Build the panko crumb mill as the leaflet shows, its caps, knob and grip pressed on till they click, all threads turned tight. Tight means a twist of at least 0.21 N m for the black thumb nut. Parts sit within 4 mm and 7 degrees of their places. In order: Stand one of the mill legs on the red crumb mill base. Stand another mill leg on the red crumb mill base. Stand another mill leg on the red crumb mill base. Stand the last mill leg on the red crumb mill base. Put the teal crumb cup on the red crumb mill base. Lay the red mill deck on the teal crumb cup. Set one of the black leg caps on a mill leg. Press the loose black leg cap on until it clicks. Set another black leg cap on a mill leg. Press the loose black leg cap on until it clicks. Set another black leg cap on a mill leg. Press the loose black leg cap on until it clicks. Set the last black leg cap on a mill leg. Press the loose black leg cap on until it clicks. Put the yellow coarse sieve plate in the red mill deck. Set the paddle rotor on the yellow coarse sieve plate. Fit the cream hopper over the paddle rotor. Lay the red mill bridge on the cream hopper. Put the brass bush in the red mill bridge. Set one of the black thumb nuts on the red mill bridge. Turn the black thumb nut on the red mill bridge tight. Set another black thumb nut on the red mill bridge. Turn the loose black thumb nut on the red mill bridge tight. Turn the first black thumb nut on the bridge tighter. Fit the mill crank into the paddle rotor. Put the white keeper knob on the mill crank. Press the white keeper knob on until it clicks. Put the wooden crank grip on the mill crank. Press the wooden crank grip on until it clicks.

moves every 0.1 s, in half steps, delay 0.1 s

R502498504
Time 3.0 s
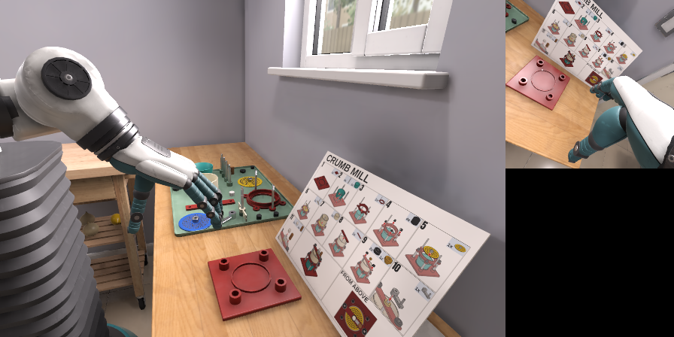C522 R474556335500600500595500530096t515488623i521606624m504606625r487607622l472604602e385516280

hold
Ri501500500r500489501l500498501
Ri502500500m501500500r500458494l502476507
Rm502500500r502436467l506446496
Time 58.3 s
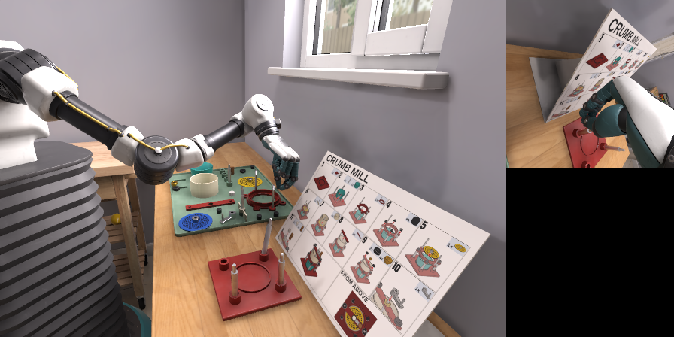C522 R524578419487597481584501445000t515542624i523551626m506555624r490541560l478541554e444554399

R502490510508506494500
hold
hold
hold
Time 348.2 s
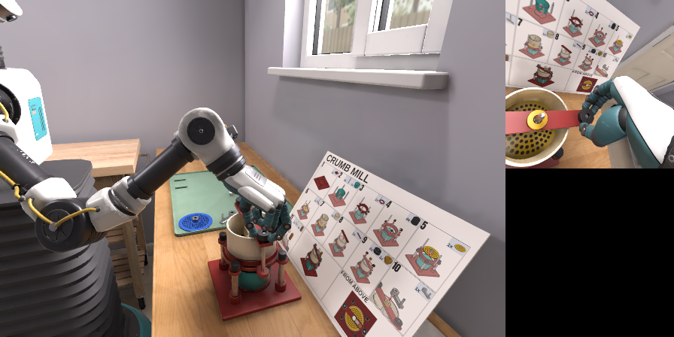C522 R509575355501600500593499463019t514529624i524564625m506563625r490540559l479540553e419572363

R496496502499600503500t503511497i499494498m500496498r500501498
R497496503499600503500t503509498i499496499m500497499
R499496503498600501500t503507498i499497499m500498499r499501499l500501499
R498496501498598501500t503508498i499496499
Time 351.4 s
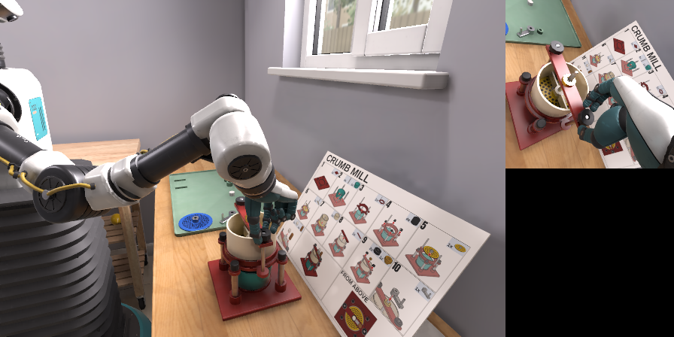C522 R509575355500600500551500586031t515524624i524570625m507570625r490540565l479539559e426552352

hold
hold
Rt500504500i500495500m500496500
R496494502500502500500
R496494502500506500500i500495500m500496500
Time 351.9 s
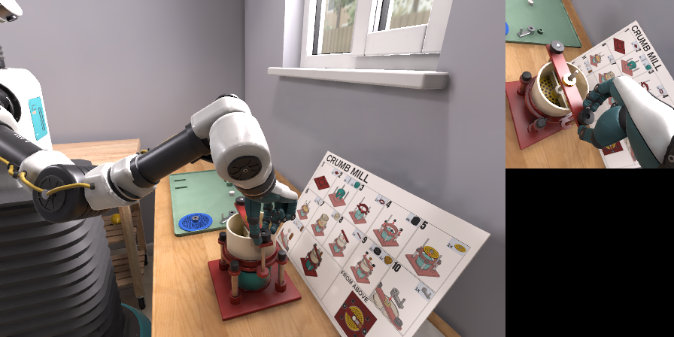C522 R509575355500600500551500586028t515526624i524568626m507569625r490540566l479539559e426552352

R496496502499512498500t501500500i500499500m499500500
R496496500499530498500t502516496i499492498m499494498r500500498l500500499
R496496500500550500500t503525492i498488496m499490496r500500497l501500497
R496496502500572500500t502518495i498490497m500492497
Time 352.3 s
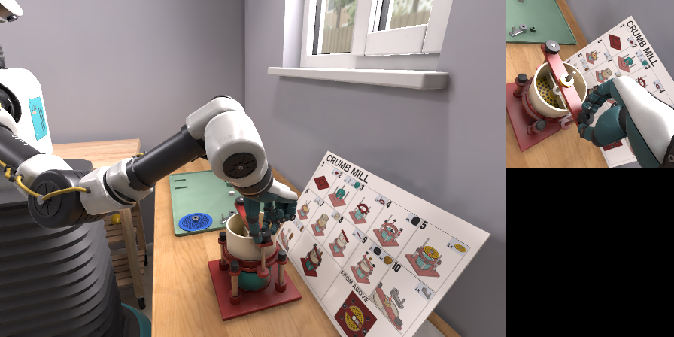C522 R509575355500600500564500577021t515529624i524565626m506565624r490540565l479539559e422557348

R497496503500588500500t503518494i498489496m500493497r500500497
R497496503500598500500t503519494i498488496m500492497r500500497l501500497
R499496503500600500500t503522493i498486496m500490497
R499496503499600498500t504523492i497485496r500500497
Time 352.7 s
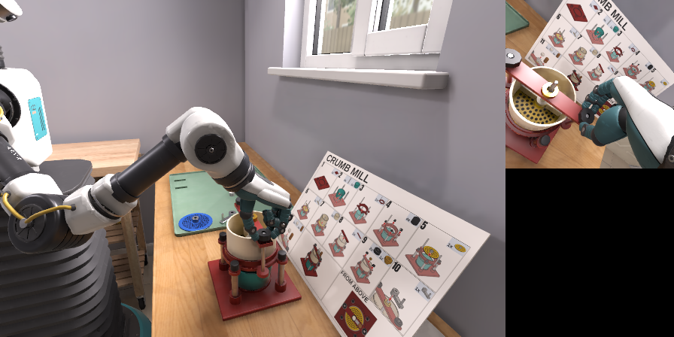C522 R508575355500600500597500525020t514530624i524565625m506565624r490540561l479539555e417567350

R499496503499600498500t504524491m500489496r500500497l500500498
R496496502500600500500t504521492i497487496m500491496l500500498
R498496501501600502500t503517495i498490497m500493498r500501498
R498498501499600503500t503513496i499491497m500495498l500501498
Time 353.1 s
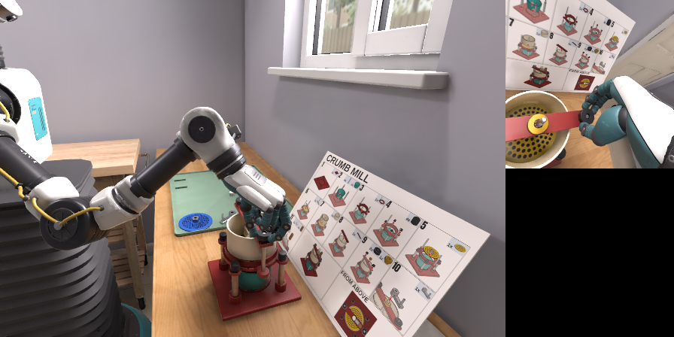C522 R509575355501600500590500456020t514530624i524565626m506564624r491540558l479539553e421572367

R496496502499598503500t503511497i499493498m500497499r499501499l500501499
R496496502498598501500t503509498i499494498m500498499r499501499
R496496502498598501500t502508498l500501499
R496496502498588501500t502509498r500501499
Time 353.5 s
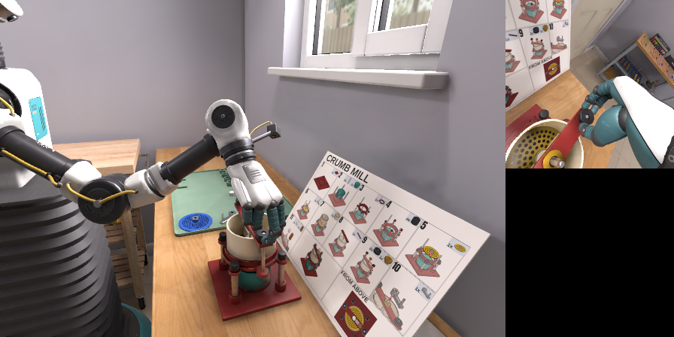C522 R509575355500600500540500409021t514528624i524565625m506564625r490541557l479540552e428563382

R496496502498572501500t503511497i499493498m500497499r500501499
R496496502500544500500l500501500
Rr500502499
Rt503512497m500496499
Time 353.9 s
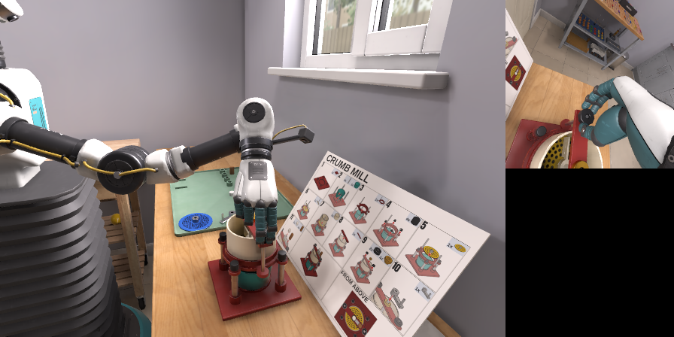C522 R509575355500600500499500400021t514529624i524565625m506564625r490542556l478541551e433553386

Ri498492498
hold
R498496501500496500500t501506499i499496499m500498499
R498496501500492500500t499500500i501500500m500501500
R496496502500470500500t500498500i500502500m500502500
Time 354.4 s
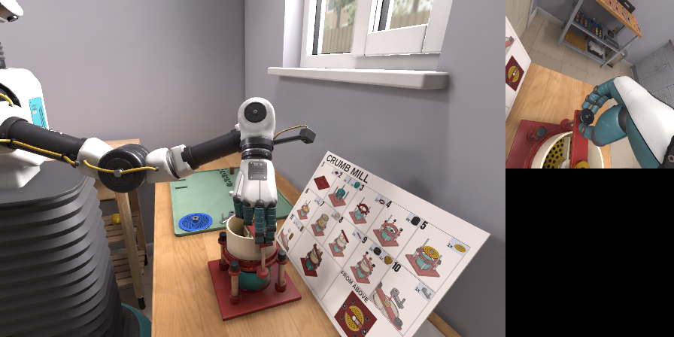C522 R509575355500600500500500400021t514528624i524565626m506564625r490543556l478542551e433554386

R496498502500440500500t500496500i500504500m500505500
R496498500500416500500
R497496499500404500500i500503500
R496494502500400500500i500502500r500499501l500499501
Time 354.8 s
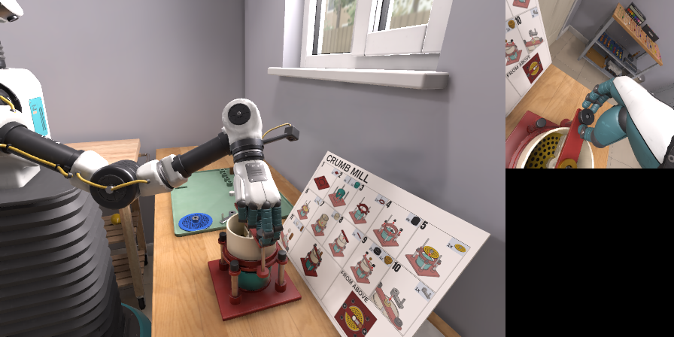C522 R509575355500600500544500410029t514524624i524569626m506569625r490543556l478542551e426567378

R496496502500400500500r500498504l500500503
R496496502500398500500m500501501l501498505
R498496501502398499500t501499500r500498507l500499503
R497496503502400499500m501501500l501497504
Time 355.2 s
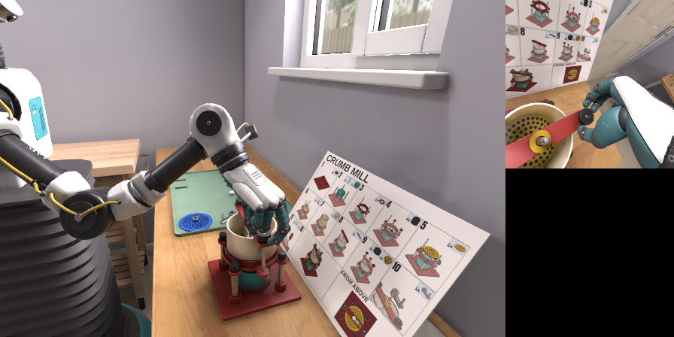C522 R509575355499600499592500462031t514524624i524570626m506570625r490541559l478540555e419571361

R496496502502400499500i499500500r500500504
R498494501502400499500r500500502l501499503
R498496501502400499500r500500502
R498496501502402499500
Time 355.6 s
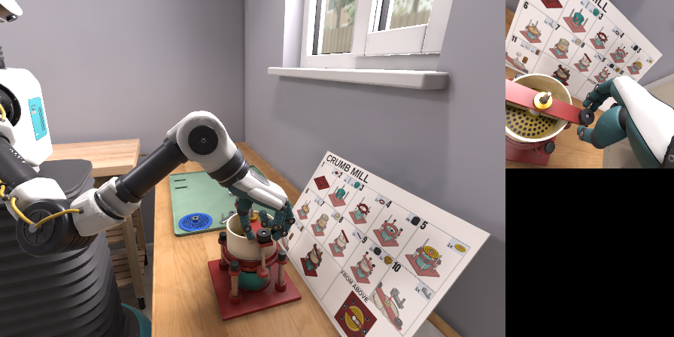C522 R509575355500600499595500532032t515523624i523570626m507570625r490541564l479538558e417564347

R498496501503406501500l500500501
R497494499503412501500
R496494502502424499500
R496494502499438498500
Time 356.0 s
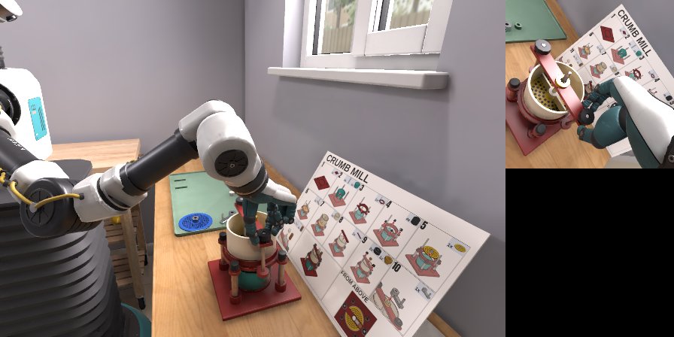C522 R509575355500600500556500583032t515523624i523570626m507570625r490540566l479538559e426552352

R497496503499454498500
hold
R494496502
R494496500498500501500
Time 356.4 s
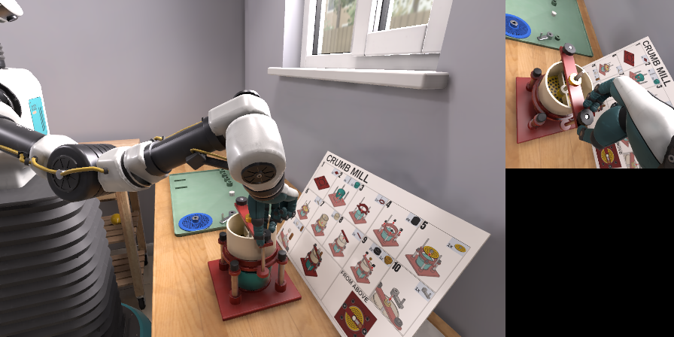C522 R509575355500600501532499595032t515523624i523570626m507570625r490540566l479538559e431544356

hold
hold
hold
hold
R494494502
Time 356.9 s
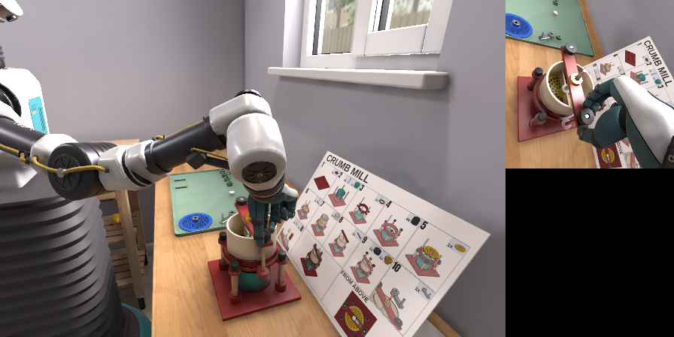C522 R509575355500600500532500595032t515523624i523570626m507570625r490540566l479538559e431543357

hold
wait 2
Rt500504501i500494500m500496501
R493496503502502499500
R493496503502506499500t500505500m500495500
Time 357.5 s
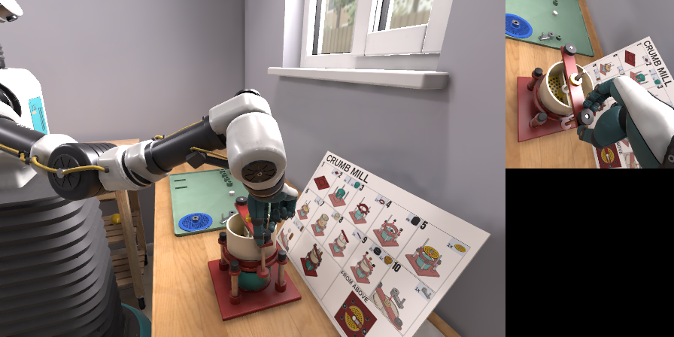C522 R509575355500600500532500595028t515525625i523568626m507569625r490540566l479538559e431544356

R494498500500512500500t500505499i500497499m500498499
R496498500500530500500t501512496i500495498m499495497r500500498l500501498
R496496500500550500500t501512497r500500497l501501497
R496496502499570498500t502513496i499493498m499494498
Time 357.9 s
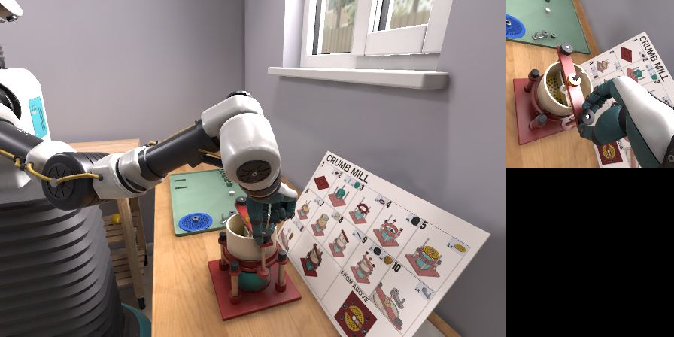C522 R509575355500600500547500589021t515529624i524564625m506566625r490540565l479539558e426552351

R496496502499586498500t502518494i498491497m500491497r500500497l501501498
R495496504500596500500t503520494i498490497m500490497r500500497l500500498
R497496503500602500500t503521493i498489497m500489496l500500498
R499496503500604500500t503524491i498487496m499488495r500500497l500500498
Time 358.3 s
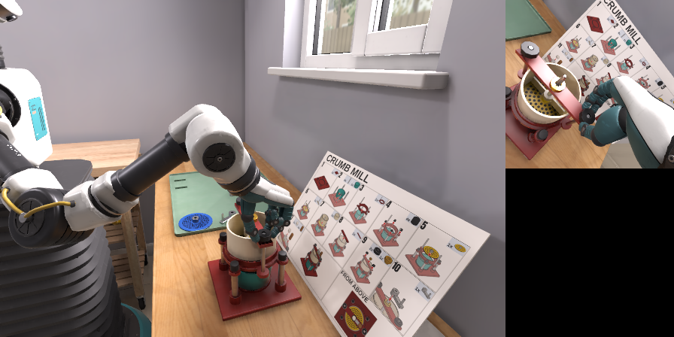C522 R508575355500600499589500546020t515530624i524564625m506565625r490540561l479540555e417565347

R499496503500608500500i498488496l500501498
R498496501500610500500t503521493i498489497m500490496r500501497l500501498
R496496502500610500500t503519494i498490497m500491497l500501498
R496496502500610500500t502517495i499491497m500492497
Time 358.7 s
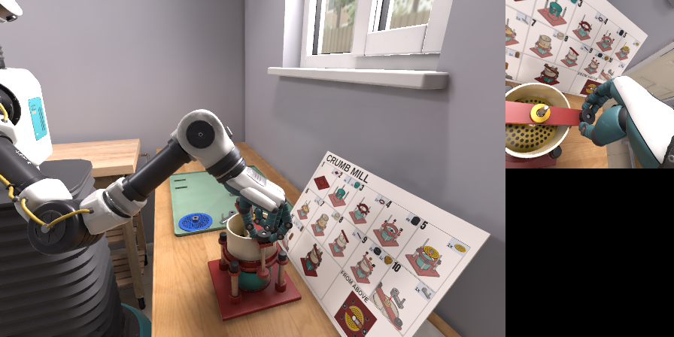C522 R509575355501600500596499472019t515530624i523563625m506565624r490541558l479541553e419572362

R496496502499610503500t502515496i499493498m500493498r499501498l500501499
R496496502499608503500t502512496m500494498l500501499
R496496502499610503500t502511497i499494498m500495498
R496496502498600501500t502510497i499495498r500502499
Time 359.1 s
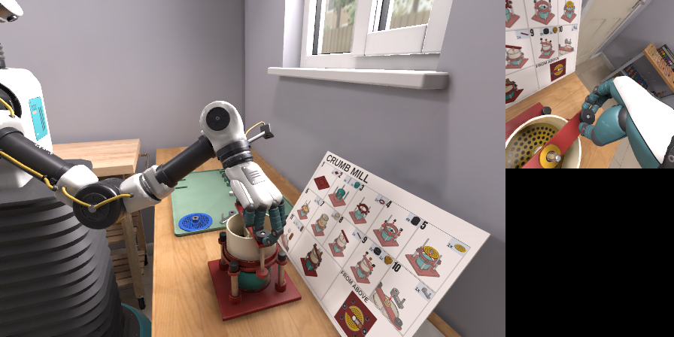C522 R508575355500600500548500413020t515529624i524563625m506565625r490542556l478542551e427565381

R496496502498584501500t502511497
R496496502498554501500t502514496i499494498m500494498
R496494502500524500500t502518494i499492497m500492497
Rt503521493i498490497m500491496
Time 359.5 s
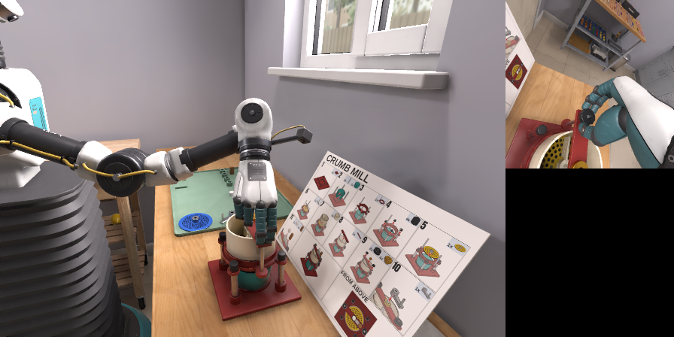C522 R508575355499600499499499400020t515529624i524563625m506565625r490543556l478542551e433554386

Rm499490496
Rt503523493i498488497m499489496
hold
hold
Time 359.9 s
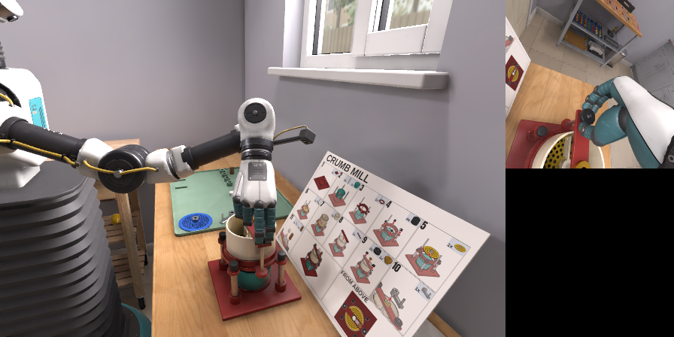C522 R508575355500600500499500400019t515530624i524563625m506565625r490543556l478542551e433554386

Rt502519494i498490497m500491497
R497496499t502515496i498492498m500493498
Rt502511497i499494498m500495498
Rt501508498i499495499m500496499
Rt501506498i500496499m500497499
Rt501505499i499497499m500498499
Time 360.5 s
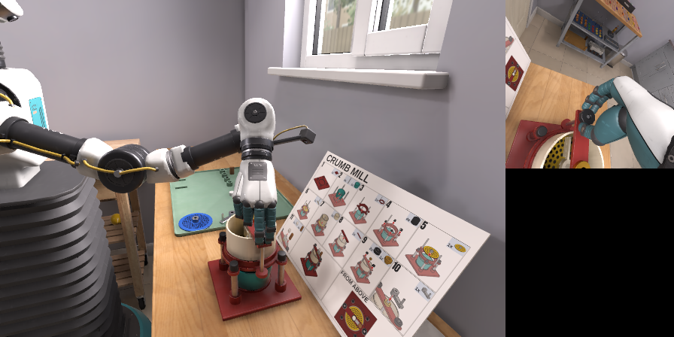C522 R509575355500600500499500400021t515528624i524563625m506565625r490543556l478542551e433554386

Rt501504499i500498499
R496496502500494500500t500502500i500499500m500499500
R496496502500482500500t500499500i500501500m500501500
R496496502500452500500t500497500i500504500m500504500
R496496502500424500500t500496500i500505500m500505500
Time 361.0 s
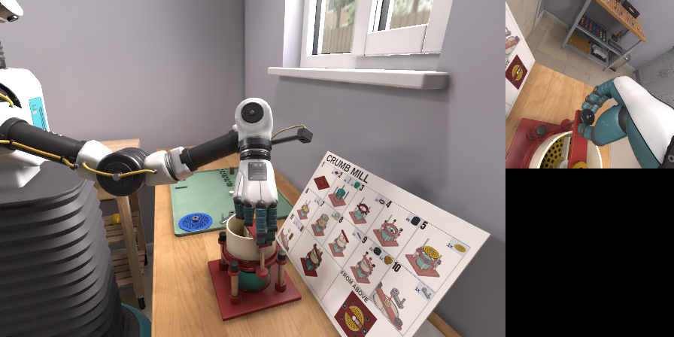C522 R509575355500600500514500401025t515526625i524565625m506567625r490543556l478542551e431558385

R496496500500406500500i500504500
R496496500500402500500t500498500i500503500m500501500
R496496502500400500500i500502500r500499502l500499501
R499496503499400498500r500498506l501498505
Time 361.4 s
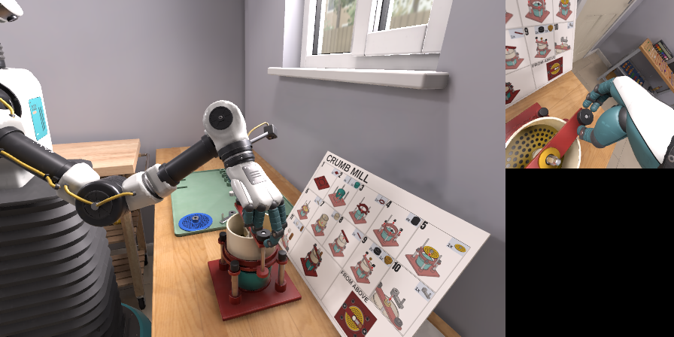C522 R508575355499600500573500432031t515523625i524570625m506570625r490543556l478542551e423570372

R499496503501398497500r500498504l500498504
R496496502502398499500r500498506l501498506
R496494502501398502500m500501500r500499505
R496494502500398500500r500499505l501500504
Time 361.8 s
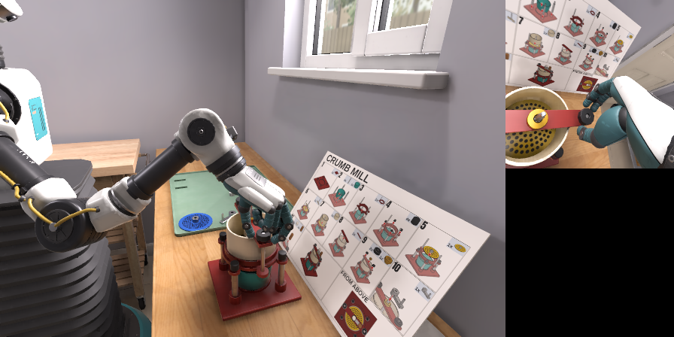C522 R508575355500600499600500498032t515523625i524570625m506570625r490540563l479539557e417570354

R498496501502398499500r500500502l500500502
R497496499503400501500r500500501
R500494500503404501500r500500501
R498494501502410499500
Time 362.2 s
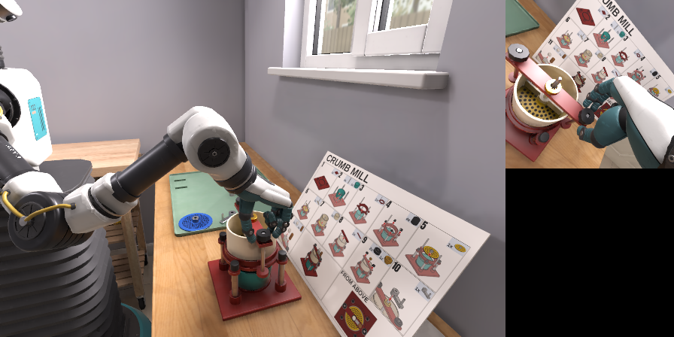C522 R508575355500600499577501564032t515523625i524570625m506571625r490540566l478539559e420560347

R498496501502420499500
R496496502502432499500
R495494504500446500500
R494494502499468498500
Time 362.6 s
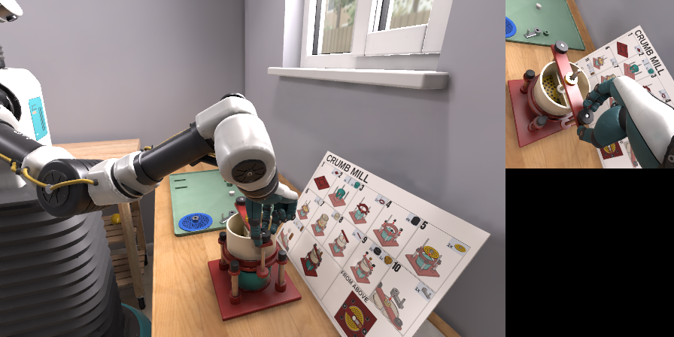C522 R509575355500600501537499593032t515523625i524570625m506571625r490540566l478539559e430546355

hold
hold
hold
hold
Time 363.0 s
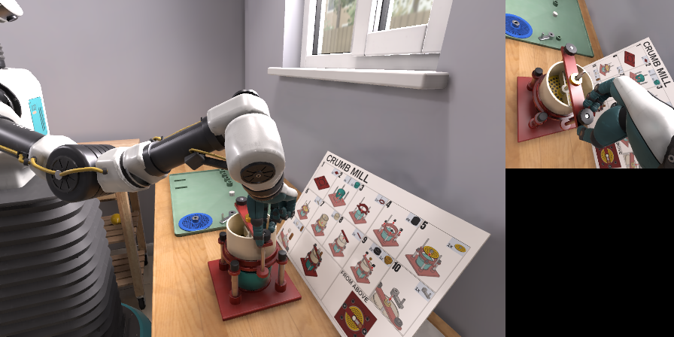C522 R509575355501600500532499595032t515523625i524570625m506571625r490540566l478539559e431544356

hold
R495498504
hold
hold
R494496502t500502500i500499500m500499500
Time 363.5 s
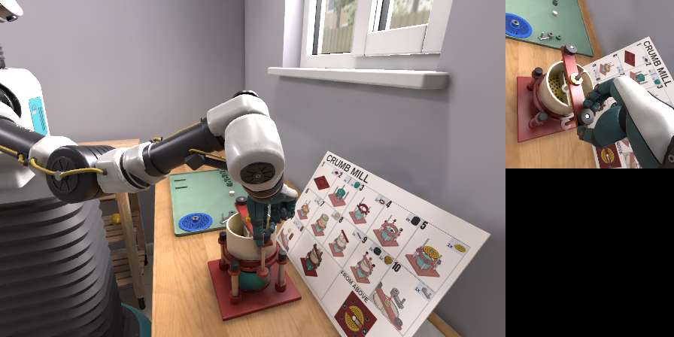C522 R509575355501600500533499595032t515523625i524570625m506571625r490540566l478539559e430544356

Rt500506500i500495500m500496500
R494496502499502503500
R494496502501506502500i500495500m500496500
R494496502500512500500t500507498i499497499m500498499
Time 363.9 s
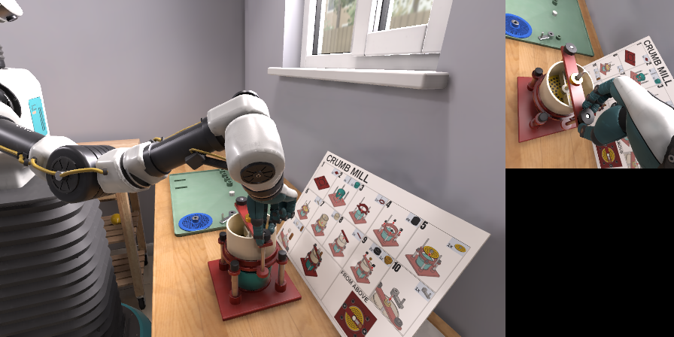C522 R509575355500600500534500594024t515527625i524566626m506567625r490540566l478539559e430544356

R496496500499528498500t502523492i498490496m500491496r500500497l501501498
R496496502500548500500t505535485i498483494m500485494
R496496502500572500500t505532486m500486494r500500497l501501497
R494494502500586500500t505528489i498484495m499487495r500500497
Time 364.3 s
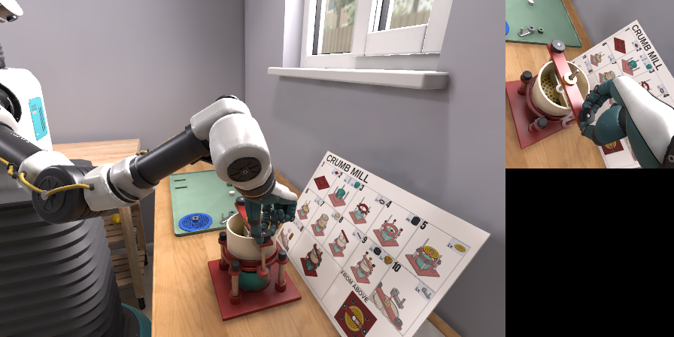C522 R509576355500600500562500578019t514531623i525565625m507565624r490540563l479540557e423556349

R495494504500596500500t504520494i497488497m499492497r500500497l500500498
R498494505500600500500t505519494i497489497r500500497l500500498
R498496505500606500500t505519494i498490497r500500497l500500498
R499496503499608498500t504517494m500494498l500501498
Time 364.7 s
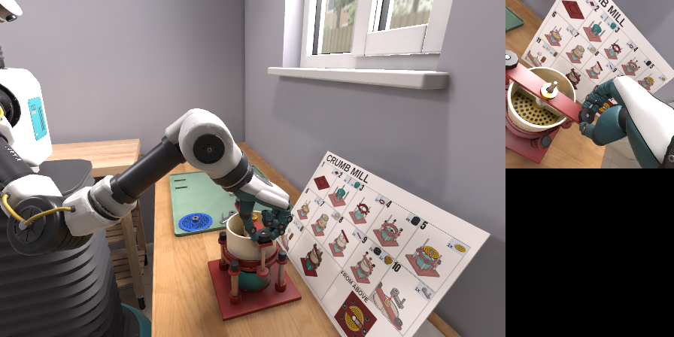C522 R508576355500600500598500519020t514530624i524566625m506565624r490540560l479540554e416567349

R499496503500608500500t504514496i499492498m500495499r500501497l500501498
R496496502500610500500t503513496m500496499l500501498
R496496502500610500500t503514496m500495498l500501498
R498496501499610503500i498491497r499501498
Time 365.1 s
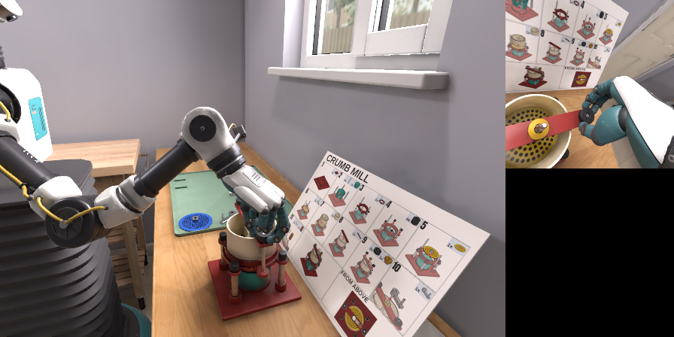C522 R508576355501600501584500446020t515530624i524566625m506565624r490541557l478541552e420572367

R498496501499610503500
R497496503499610503500
R497496503499600503500r500502499
R497496503499584503500t504517494i499490497m500495498
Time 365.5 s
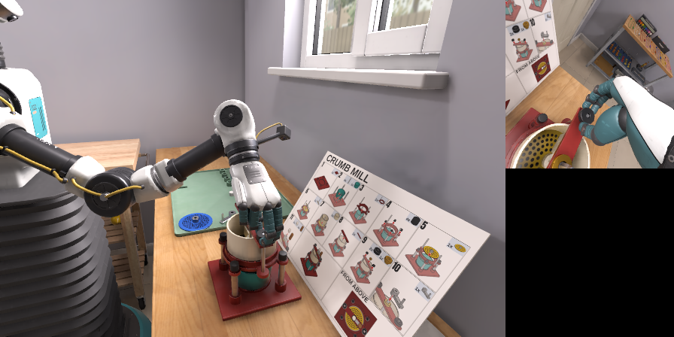C522 R509576355500600501524500403020t514530624i524565625m506564624r490542556l478542551e429561383

R496494502498556501500t504515496i499492498m500496499
R494494500498526501500t504512496i499493498m500497499
hold
Rt503512497
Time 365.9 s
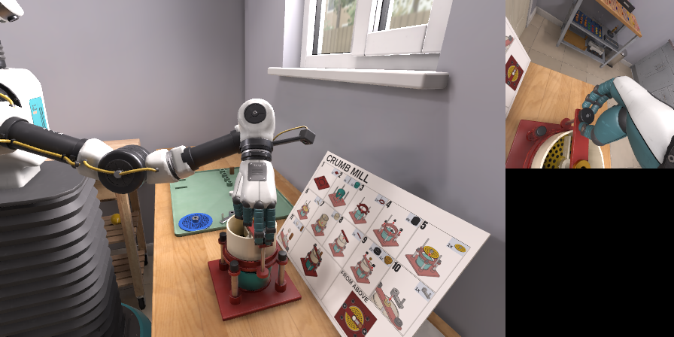C522 R508576355500600500498500400020t515530624i524566625m506565624r490543556l478542551e433554386

Rt502513497i499492498m500496499
Rt503516495i498491497m500495498
hold
R498494501t503516495i498490497
R500494500i499490498
hold
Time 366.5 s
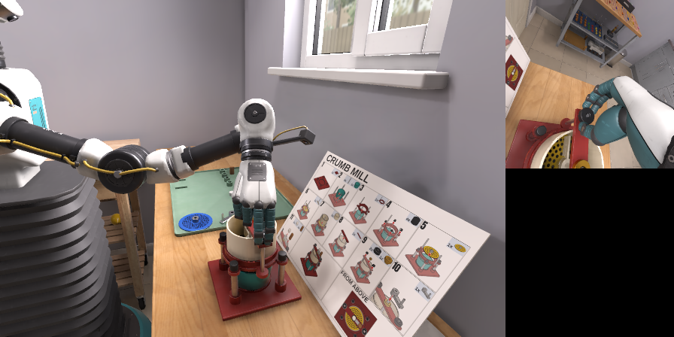C522 R508576355499600500499500400020t515530624i523566625m506564624r490543556l478542551e433554386

hold
hold
R496494502500494500500t502510497i499493498m500497499
R496494502500484500500t500503500i500498500m500499500
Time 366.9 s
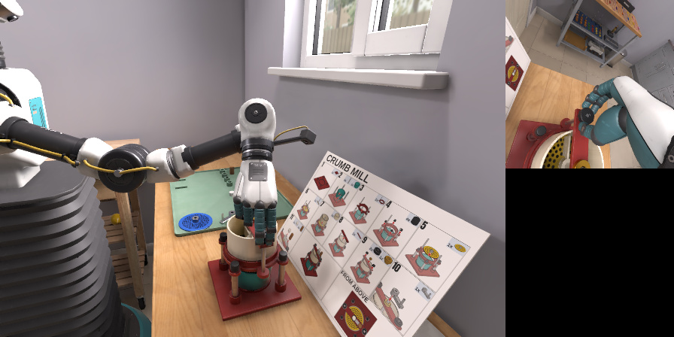C522 R509575355499600500500500400020t515530624i524566626m506564624r490543556l478542551e433554386

R496494502502456499500t500499500i500501500m500501500
R496496500502428499500t500497500i500504500m500504500
R496496500499410498500t500497500i500504500m500505500
R496496502499404498500
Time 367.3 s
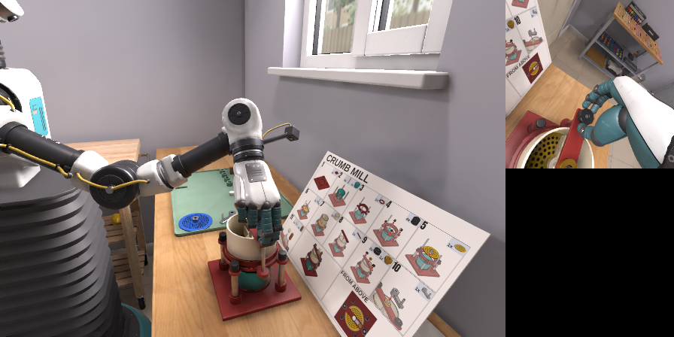C522 R509575355500600500543500410027t516526624i524569626m506568624r490543556l478542551e427565380

R498496501500400500500t499499500i500502500m500501500
R498496501500400500500
R496496502500400500500t499499500r500499501l500499501
R496498502500400500500m500500501r500499502l500500503
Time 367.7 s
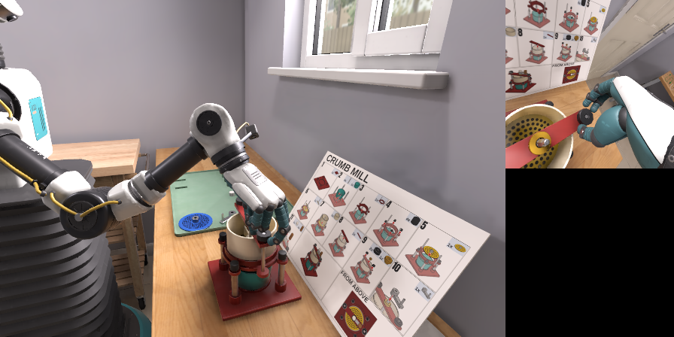C522 R509575355500600499591500460030t515525624i524571626m506569625r490543556l478542551e420572364

R497496503502400499500t500498500m500501501r500498506l501498505
R497496503503400501500r500499504l500499503
R498496501503400501500r500498507l501498505
R498498501503400501500r500499505
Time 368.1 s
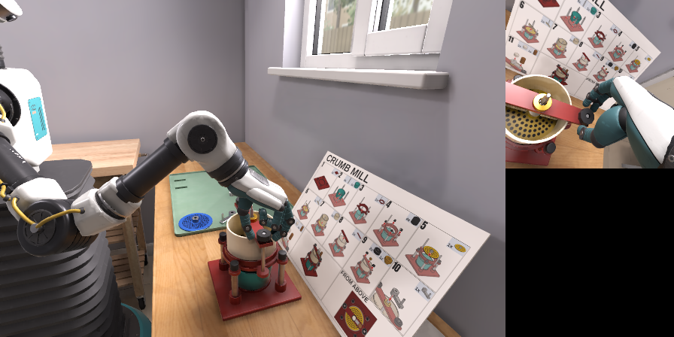C522 R508575355500600499596501529032t515523624i524571626m506570625r490541561l478540556e417566348

R498496501502410499500l501499503
R498494501502424499500r500500502l500500502
R496494502502452499500
hold
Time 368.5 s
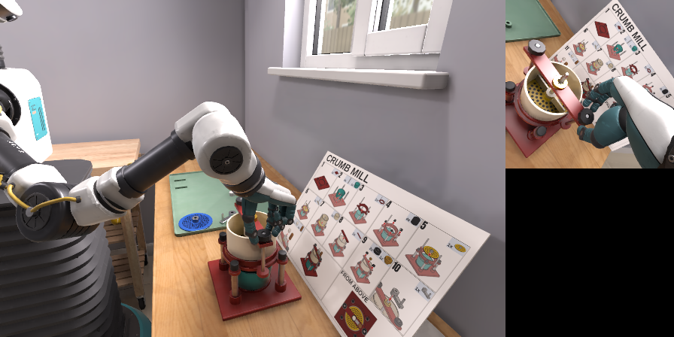C522 R509575355500600500567500574032t515523624i524571626m506570625r490540566l478539560e422557349

R496496500500496500500
hold
hold
R496498502500502500500t500505500i499494500m500495500
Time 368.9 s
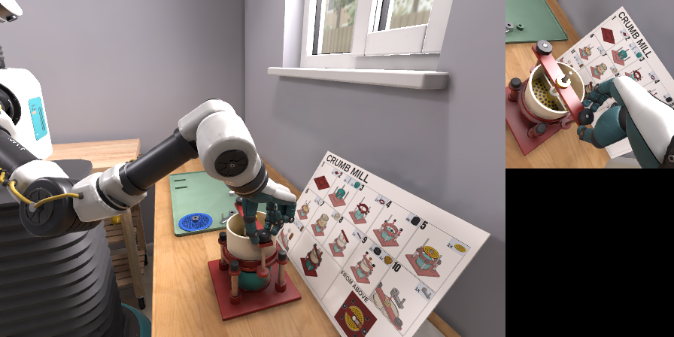C522 R509575355500600500566500575032t515523624i524571626m506570625r490540566l478539560e422557349

hold
R498498501500506500500t500505500i500494500m500495500
R498496501500512500500t500504499i500497499m500498499
R496496502500530500500t501513497i499493498m500494498r500500498l501500498
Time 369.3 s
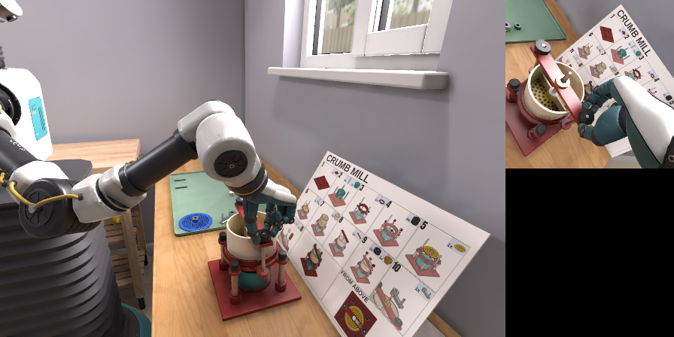C522 R509575355500600500569500572023t515527625i524565626m506565626r490540566l478539560e422558348

R496496502500550500500t502519494i498491497m500492496r500500497
R496496502500574500500l501501497
R496496502500594500500i499490497m500492497r500500497l501500497
R497496503500604500500r500500497
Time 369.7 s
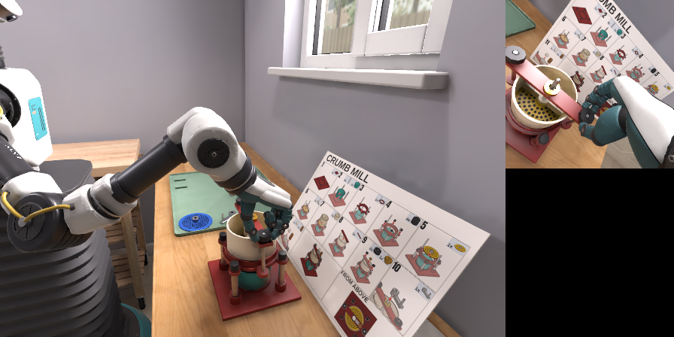C522 R508576355500600500595500531020t515530624i524565625m506564625r490540563l479540557e416566347

R499496503500608500500t503518494i499489497m500491497l500500498
R499496503498610501500t503519494i498489497r500500497l500500498
R499496503498612501500t503518495i498490497l500500498
R497496503498612501500t503516495m499493497r500501497l500501498
